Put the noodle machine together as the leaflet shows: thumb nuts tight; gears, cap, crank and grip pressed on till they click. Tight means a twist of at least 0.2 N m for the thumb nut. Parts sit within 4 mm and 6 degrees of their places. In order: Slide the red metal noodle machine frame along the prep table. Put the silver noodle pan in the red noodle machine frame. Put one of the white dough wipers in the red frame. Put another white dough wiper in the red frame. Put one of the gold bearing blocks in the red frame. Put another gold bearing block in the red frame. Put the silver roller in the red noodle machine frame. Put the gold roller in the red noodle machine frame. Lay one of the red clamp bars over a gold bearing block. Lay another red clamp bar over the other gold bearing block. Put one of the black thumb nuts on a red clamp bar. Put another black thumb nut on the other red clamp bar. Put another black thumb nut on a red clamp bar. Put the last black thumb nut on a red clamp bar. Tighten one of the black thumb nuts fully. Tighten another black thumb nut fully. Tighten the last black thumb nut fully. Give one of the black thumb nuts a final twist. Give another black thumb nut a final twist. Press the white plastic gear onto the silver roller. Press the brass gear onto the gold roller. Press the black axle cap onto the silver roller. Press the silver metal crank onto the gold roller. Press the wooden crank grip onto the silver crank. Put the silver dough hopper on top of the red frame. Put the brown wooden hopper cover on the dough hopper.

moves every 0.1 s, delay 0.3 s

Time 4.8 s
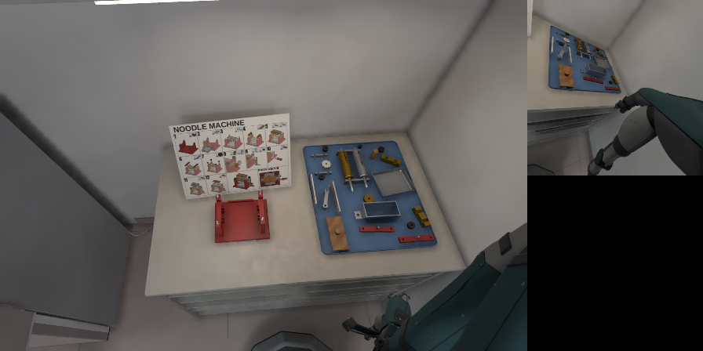C559 R578697269500600500571500570096t515488623i521606624m504606625e590567275

hold
R504498504
R510495511499500501500
R517489518497500502500
R521481523497499503500
R526470527496500504500
R528461528495500504500
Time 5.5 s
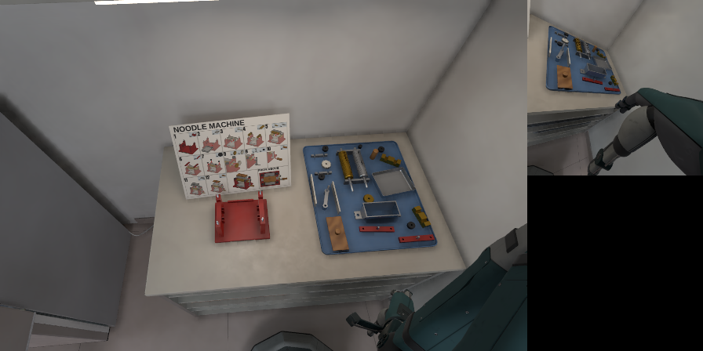C559 R581695272498600499571502571096t515488623i521606624m504606625e588560274

R530453529495500505500
R531447529495500505500
R531443529495500505500
R530441527495501505500
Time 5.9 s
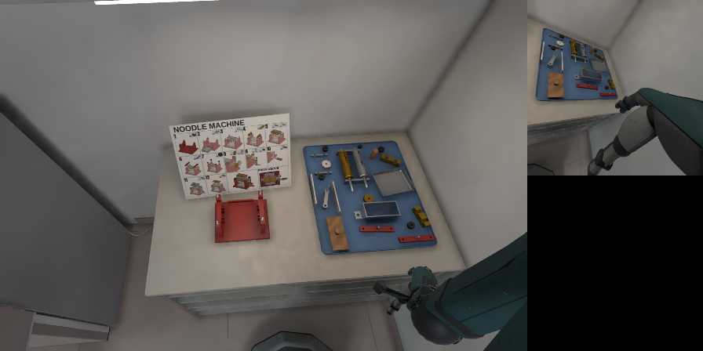C559 R594677285491599492570512570096t515488623i521606624m504606625e578537264

R528440525495501505500
R528439523494500506500
R526439521494500506500
R525438520494501506500
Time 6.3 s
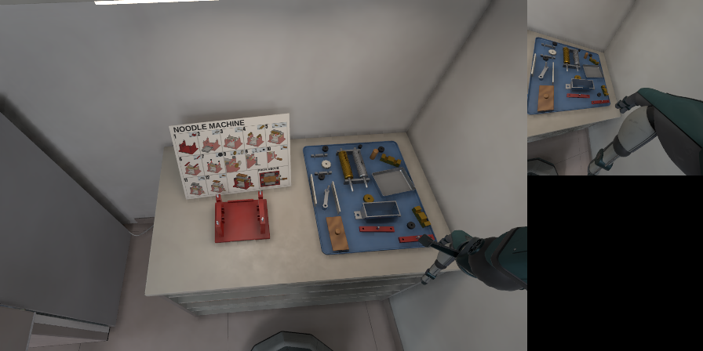C559 R605656295485598486570520569096t515488623i521606624m504606625e566521251

R523438518494501506500
R521439515494501506500
R517443510494501506500
R511449505495501505500
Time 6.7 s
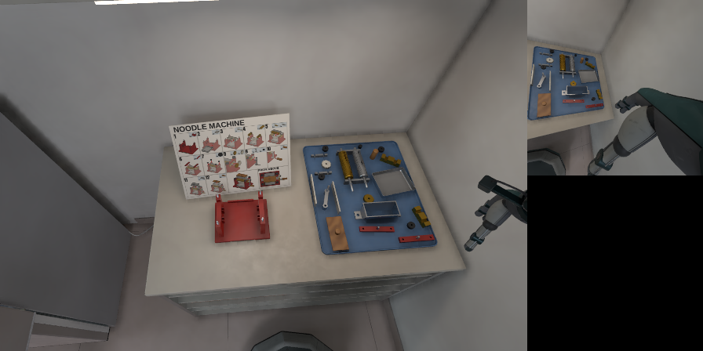C559 R616626304476594477568533566096t515488623i521606624m504606625e560516245

R502460498495500505500
R494472490495500505500
R492484490
R495493495
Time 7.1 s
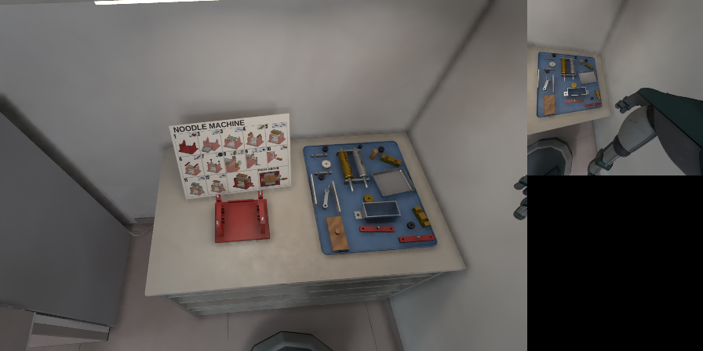C559 R619608305470591472566541563096t515488623i521606624m504606625e559515243

hold
hold
hold
hold
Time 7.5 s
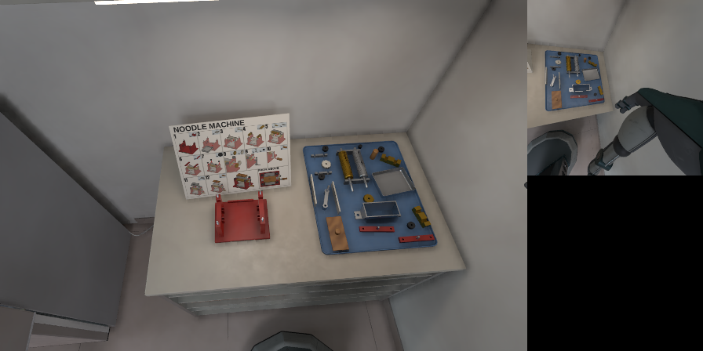C559 R617604303467589469565545561096t515488623i521606624m504606625e557513241

hold
Ri499500500m500491500
Ri497500500m500470494
Ri495500500m501447474
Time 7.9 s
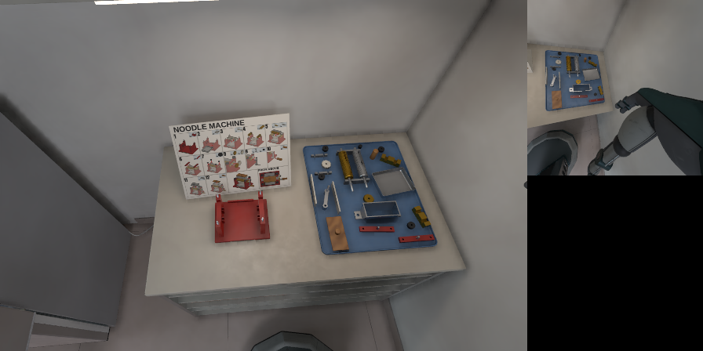C559 R617604303467589469565545561096t515488623i521606624m504606625e557513241

Ri495500500m502449453
Rm502469457
Rm501490474
hold
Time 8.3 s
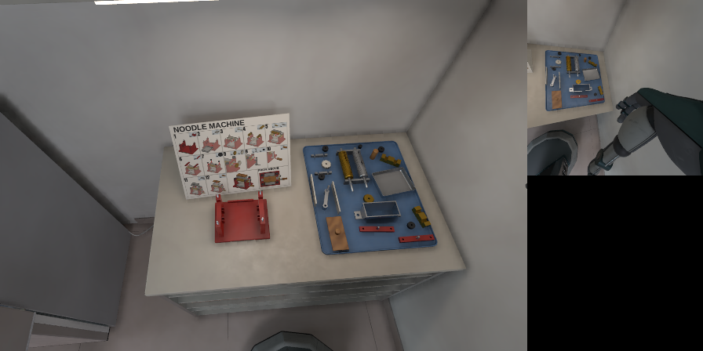C559 R617604303467589469565545561073t515488623i516605624m505548590e557513241

hold
hold
B500500502
B500500513
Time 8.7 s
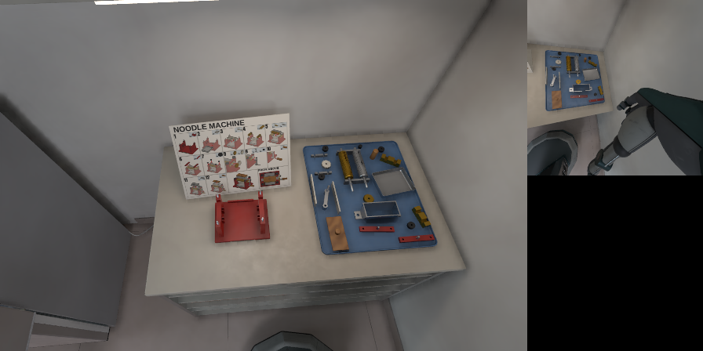C559 R617604303467589469565545561072t515488623i515605624m506543575e557513241

B500500530
B500500548
B500500560
R499500500 B500500565
R499500500 B500500563
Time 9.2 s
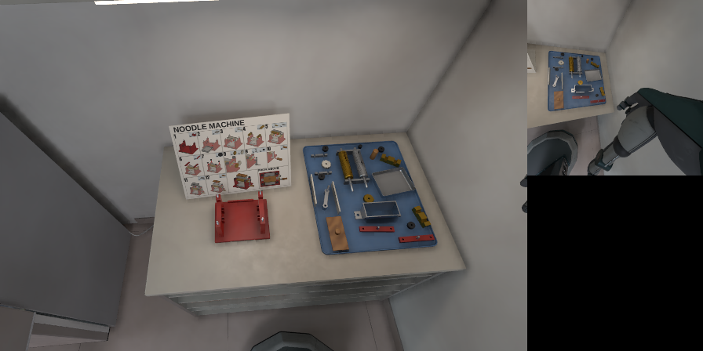C559 R611604307469589467561545565072t515488623i515605624m506543574e555513243

B500500554
B500500539
B500500520
R501500500 B506500505
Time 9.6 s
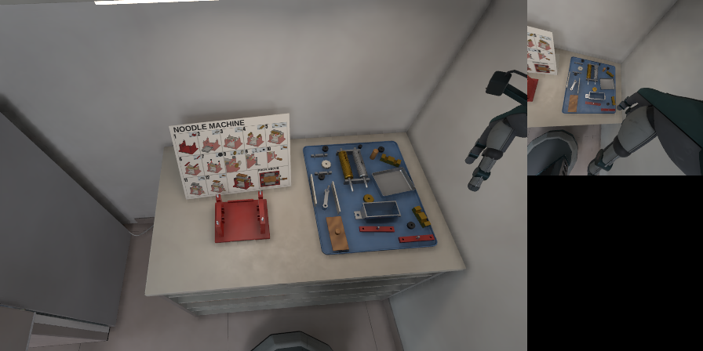C559 R591604319476589462549545575072t515488623i515605624m506543574e547513245

R502500500 B520500499
B534500499
R496501505499500500500 B541500500
B535500500
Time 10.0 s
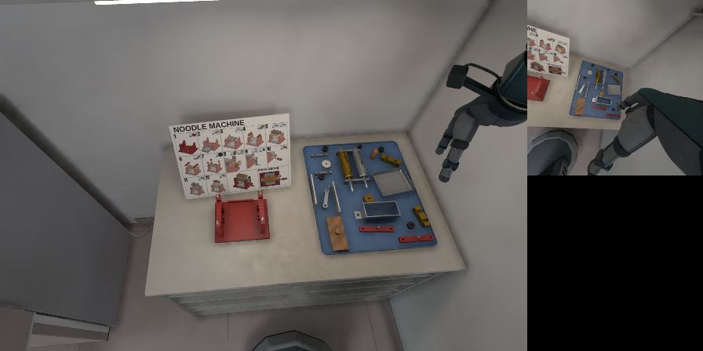C559 R585604322477589461545545578072t515488623i515605624m506543574e544513248

B521500500
B506500503
B500500511
B499500522
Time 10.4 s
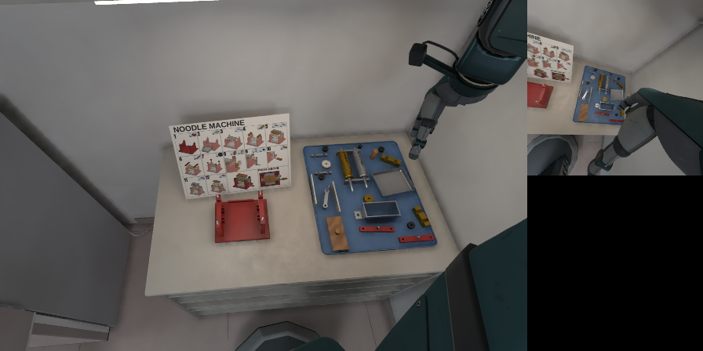C559 R574604335478589460545546577072t515488623i515605624m506543574e535514259

B500500534
R496500503 B500500544
B500500553
B500500561
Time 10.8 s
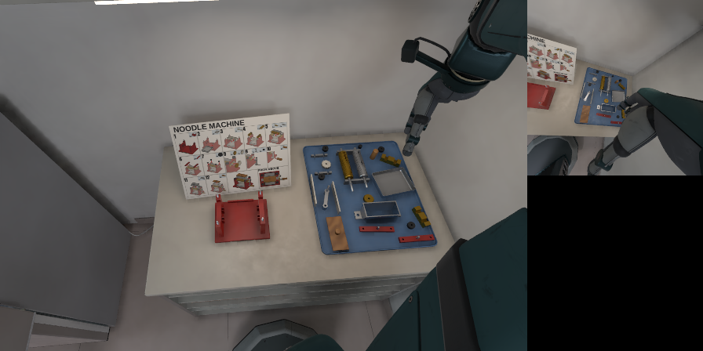C559 R570604336479589460541545579072t515488623i515605624m506543574e533514259

R500500499 B500500568
B500500574
B500500579
B500500582
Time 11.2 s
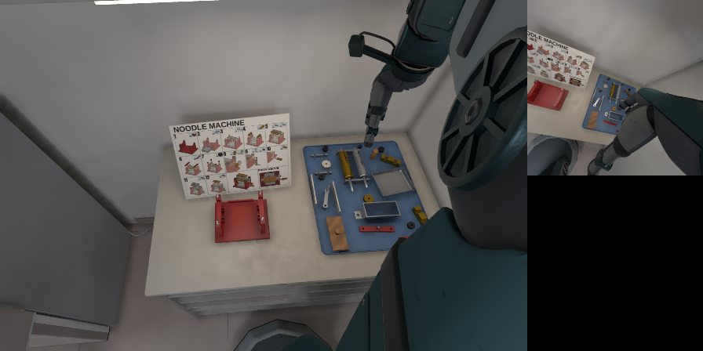C559 R550604341485589457528545585072t515488623i515605624m506543574e525514259

B500500583
B500500583
R499500500 B500500582
B500500579
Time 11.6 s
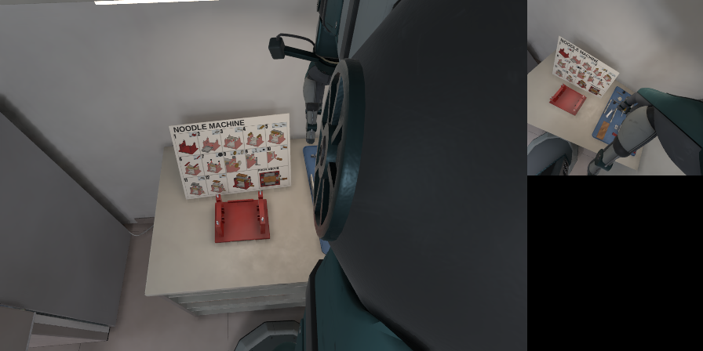C559 R517604343497589455506545589072t515488623i515605624m506543574e515514258

B500500575
B500500570
B500500563
B500500554
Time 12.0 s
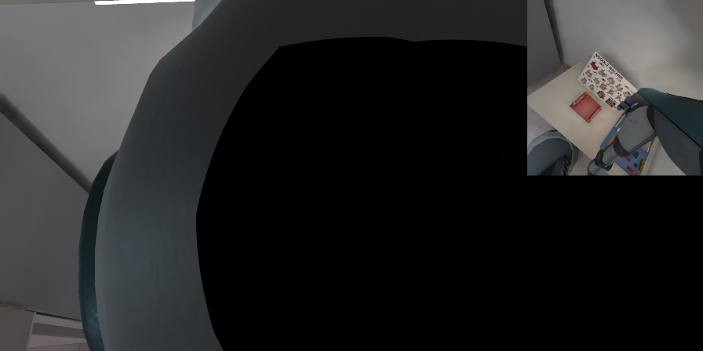C559 R491604338506589455487545588072t515488623i515605624m506543574e506513254

B500500545
R501500501 B500500535
B500500525
B500500514
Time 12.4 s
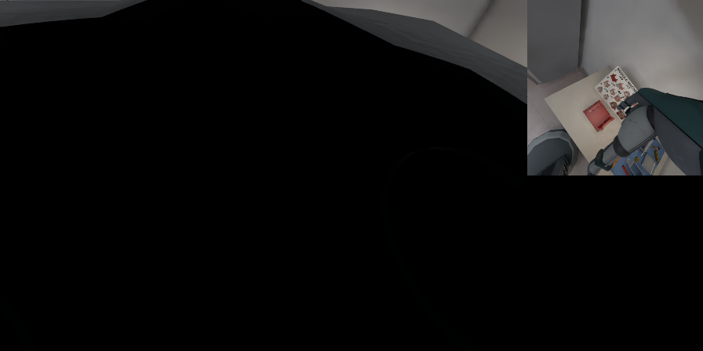C559 R469604329515589457471545584072t515488623i515605624m506543574e500513250

R501500500
hold
hold
hold
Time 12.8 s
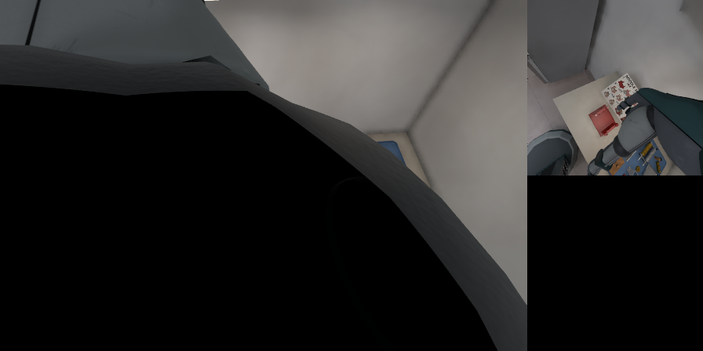C559 R464604326517589458467545583072t515488623i515605624m506543574e499514249

hold
hold
hold
hold
hold
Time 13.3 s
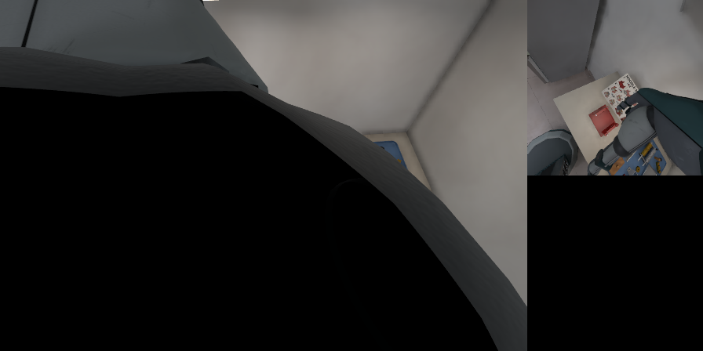C559 R464604326517589458467545583072t515488623i515605624m506543574e499513249

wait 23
R500502500
R500505500e500505500
R500508500e500509500
R500511500e500513499
R500514500e500515500
R500518500e500518500
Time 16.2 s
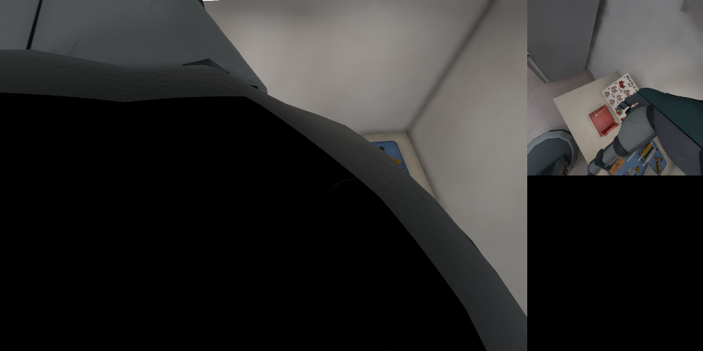C559 R464606326517589458467545583072t515488623i515605624m506543574e499515249

R500521500e500520500
R500524500e500522501
R500527500e499523501
R500525499e500522501
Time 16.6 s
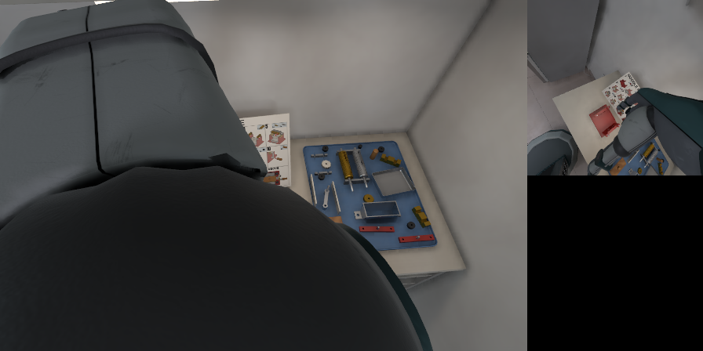C559 R464612326517589458467545583072t515488623i515605624m506543574e499523249

R500523499e500521500
R500521500e500521500
R500521500e500522500
R500521500e500522500
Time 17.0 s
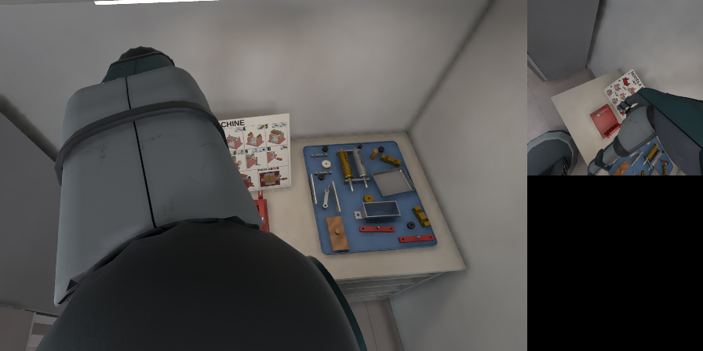C559 R464624326517589458467545583072t515488623i515605624m506543574e499532249

R500522500e500522500
R500522500e500522500
R500521500e500522500
R500521500e500522500
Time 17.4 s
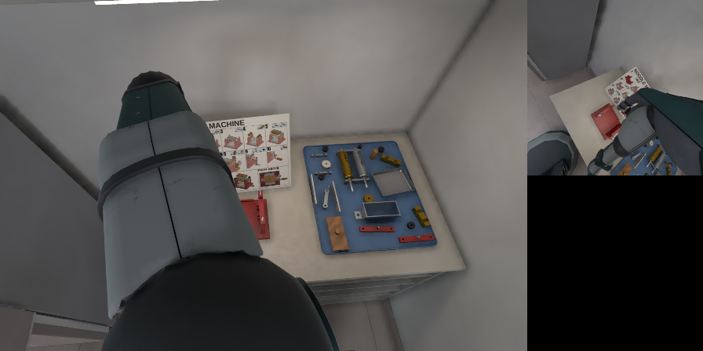C559 R464632326517589458467545583072t515488623i515605624m506543574e499541249

R500521500e500522500
R500522500e500522500
R500522500e500522500
R500523500e500522500
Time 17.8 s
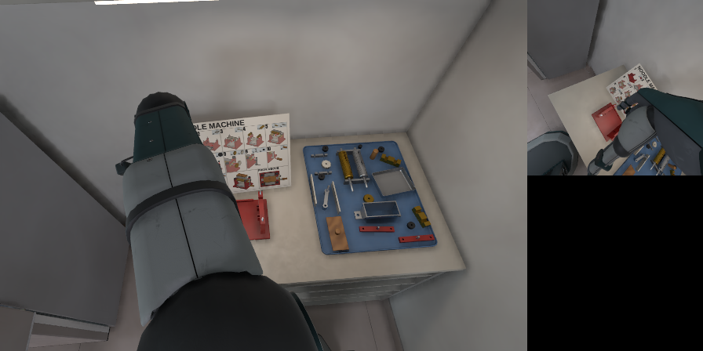C559 R464642326517589458467545583072t515488623i515605624m506543574e499550249

R500522500e500522500
R500521499e500521500
R500520500e500521500
R500520500e500521500
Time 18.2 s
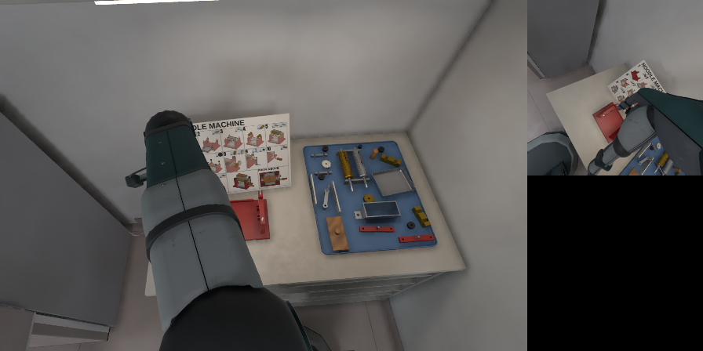C559 R464651326517589458467545583072t515488623i515605624m506543574e499559249

R500521500e500521500
R500520500e500521500
R500522500e500521500
R500522500e500521500
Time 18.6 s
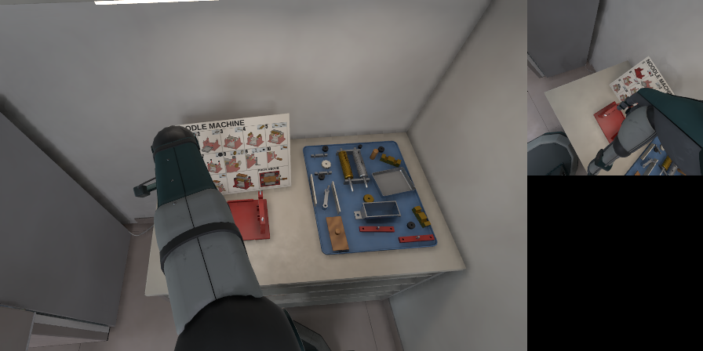C559 R464659326517589458467545583072t515488623i515605624m506543574e499568249

R500521500e500521500
R500521500e500521500
R500520500e500521499
R500521500e500521500
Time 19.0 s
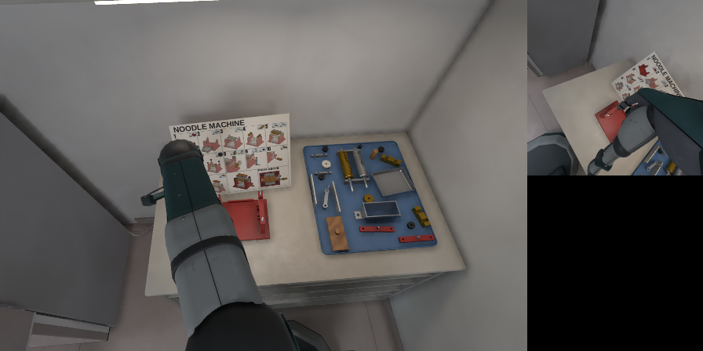C559 R464669326517589458467545583072t515488623i515605624m506543574e499577249

R500521500e500521500
R500522500e500521500
R500521500e500521500
R500520499e500521499
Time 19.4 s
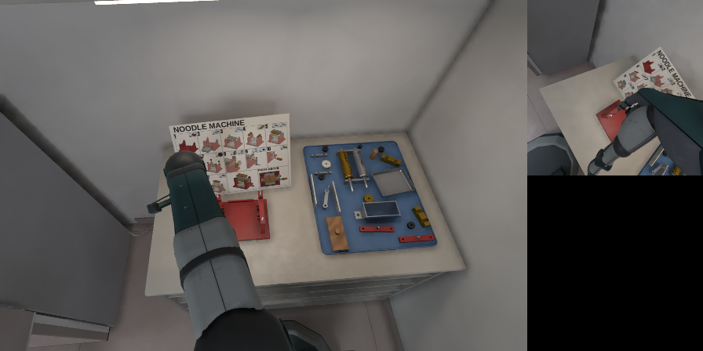C559 R464677326517589458467545583072t515488623i515605624m506543574e499586249

R500520499e500521499
R500521500e500521500
R500521500e500521500
R500521500e500521500
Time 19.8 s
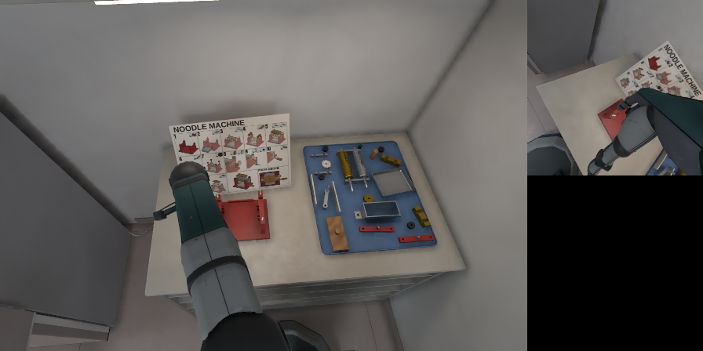C559 R464685326517589458467545583072t515488623i515605624m506543574e499594249

R500521500e500521500
R500520500e500521500
R500518500e500521499
R500516500e501521498
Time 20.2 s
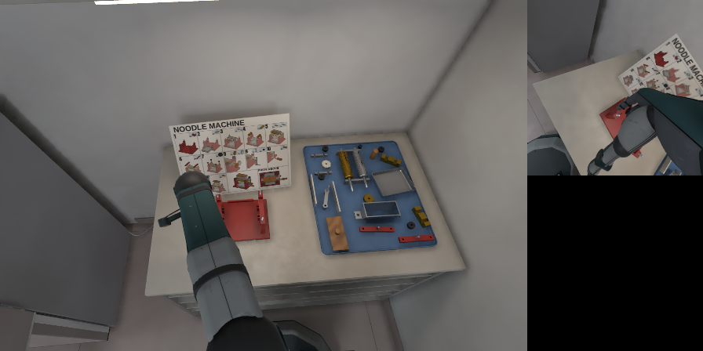C559 R464694326517589458467545583072t515488623i515605624m506543574e499603249

R500512500e501517499
R500509500e500511499
R500505500
hold
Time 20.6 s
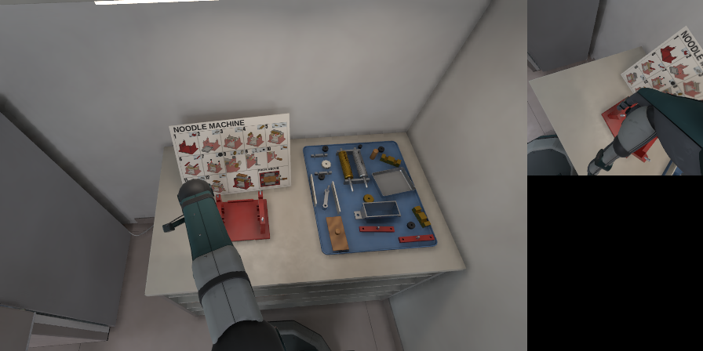C559 R464702326517589458467545583072t515488623i515605624m506543574e499612248

hold
hold
hold
R509499506504502501500t500502501i500496501
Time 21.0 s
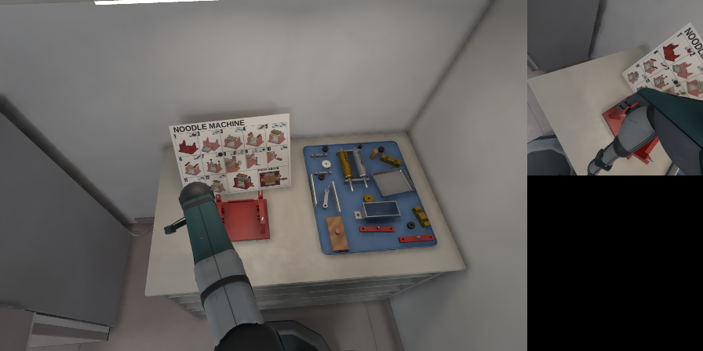C559 R464703326517589458467545583072t515488623i515605624m506543574e499613248

R518498512508504503500t500511502i500483502
R529497517511507504500t500512501i500483501
R538497521512509504500t500513500i500487500
R549498525514511503500t500508500i500489500
R557501526515512503500i500487500
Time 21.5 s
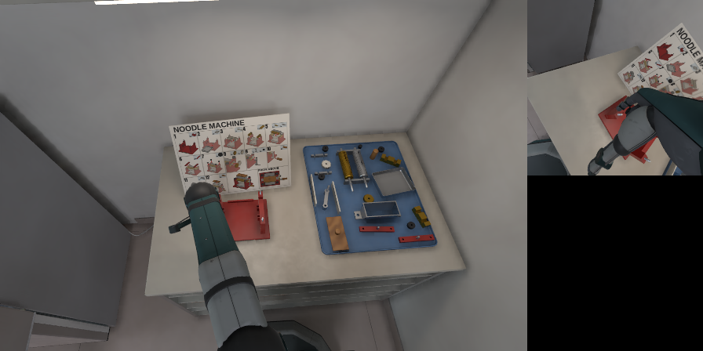C559 R468703330513592464469538587061t515493624i515595626m506543574e502611246

R558506523515512502500t500503498i500488500
R555511519515511501500t500509500i500495500
R546516514513508500500t500511500i500497500
R536520509511506500500t500511500
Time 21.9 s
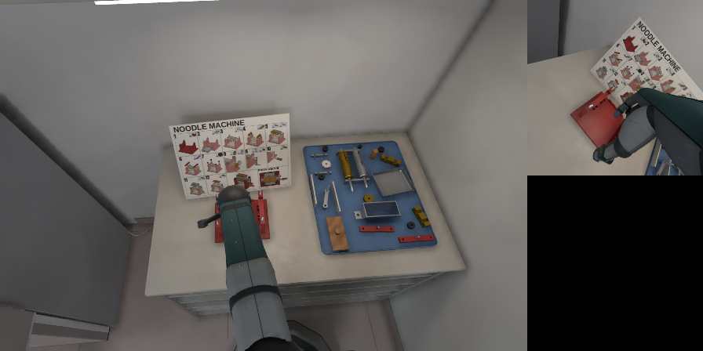C559 R490703342503599484485517597041t515504625i515577625m506543574e508609243

R522522505507504499500t500510500
R510520502504501500500t500507499i501489498m500500499
R504513500t500502500i500499500m500501500
R502505500501500500500t501511498i501489498m500500499
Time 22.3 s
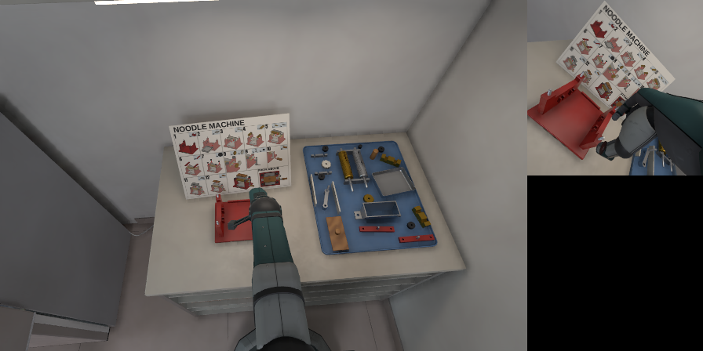C559 R504710346502600498494502600028t515515625i515574625m506543574e511610244

Rt499500500i499505501m500500501
hold
R500501499t499496501
R500508498
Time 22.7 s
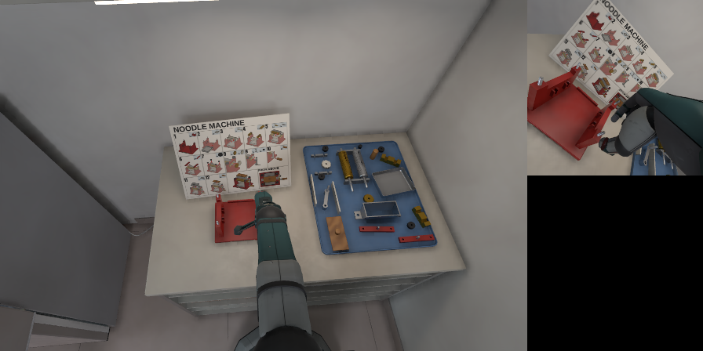C559 R505714347502600500495500600016t516524624i516567624m506544574e511610246

R500516497
R500522498
R500523498
R500520499
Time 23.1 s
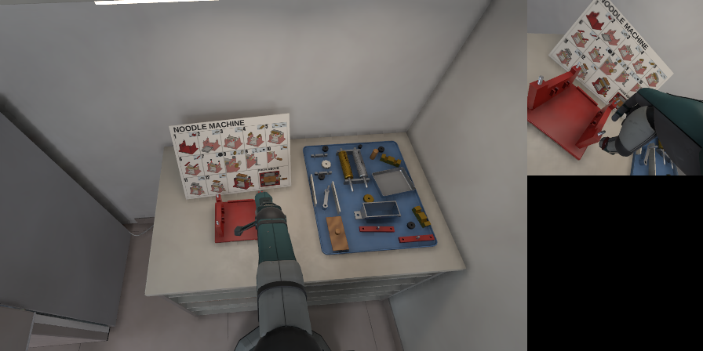C559 R506716346502600500495500600023t515521624i515573625m506543575e511611247

R500516499
R500509500
hold
hold
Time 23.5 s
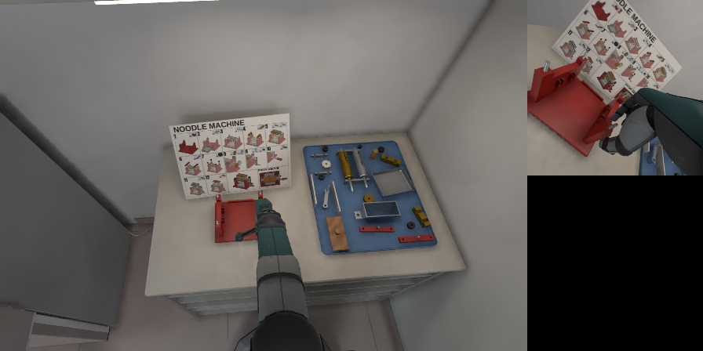C559 R506725346502600500495500600023t515521625i515573626m506543575e511613252

Rt500506500i500495500
hold
Rt500506500i500494500
Rt500505500i500494500
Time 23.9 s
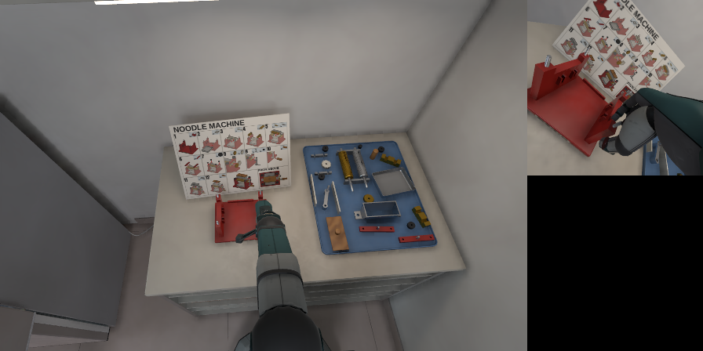C559 R506726346502600500495500600021t515522625i515573626m506543575e511613252

Rt500505500i500494500
Rt500505500i500494500
Rt500504500i500493500
Ri500498500
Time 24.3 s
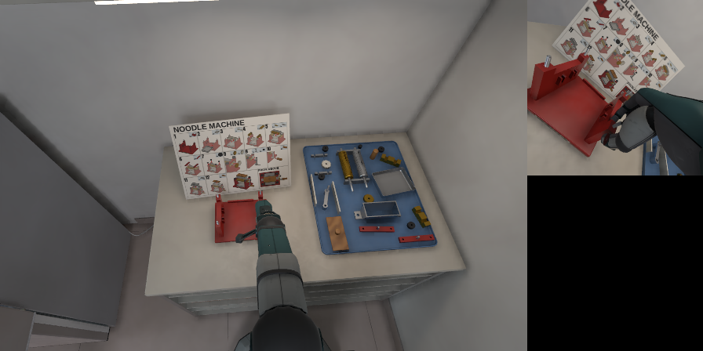C559 R505726346502600501495500600010t515530625i515566626m506543575e511613252

Rt501515495i502483494m500500498
Rt504530487i506469486m500500497
Rt505540479i508460477m500500497
Ri508461478m500500497
Ri508460478m500500497
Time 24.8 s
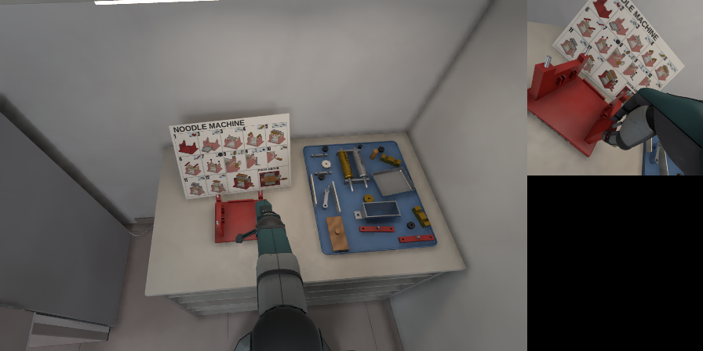C559 R506726346502600501495499600005t515533624i515563625m506544572e511613252

Rm500500497
Rm500500497
hold
Rm500500497
R500501499
R500501496m500500497
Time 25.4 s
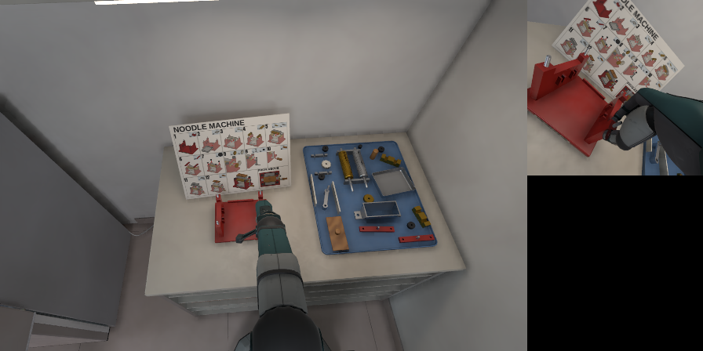C559 R506726346502600501495499600005t515533624i516563626m506544568e511613252

R500501491499500500500
R500501486499503502500m500501497
R499501480499507505500t504535481i508458477
R498501475499511508500t505531483
R496501472499514511500t505530483i509452476
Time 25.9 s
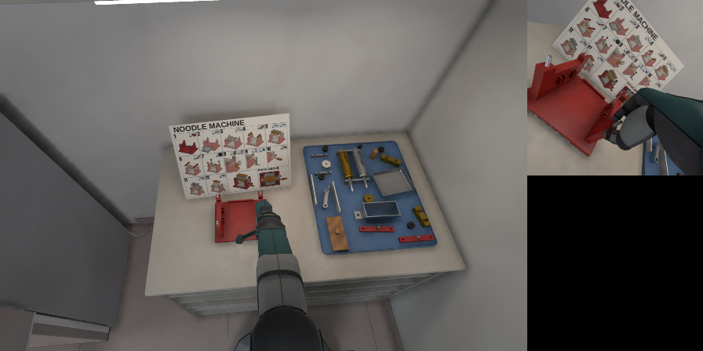C559 R506726345502600501495499600003t515537623i515566626m506544565e511612251

R494501471499515513500
R493501471500515513500
R492501474501514512500
R491501476501512511500t505526485
